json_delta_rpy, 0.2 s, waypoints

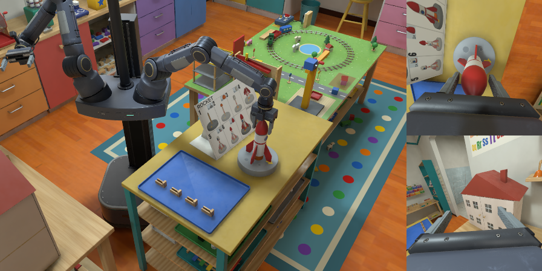R 185 -436 430, 98 18 -7, 18 -98 -10, 110. L 317 706 219, 0 0 -100, 53 85 0, 69. Base. Camera 1674 497 1328, -76 -3 -65, -5 100 0

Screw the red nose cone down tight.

{"right": {"position": {"x": 0.1, "y": 0.6, "z": 0.2}}, "left": {"position": {"x": 0.3, "y": -0.8, "z": 0.3}, "rotation": {"roll": 0.0, "pitch": 0.0, "yaw": 0.1}, "grip": 0.26}, "base": {"forward": 0.0, "left": -0.1, "turn_left": 0.0}}
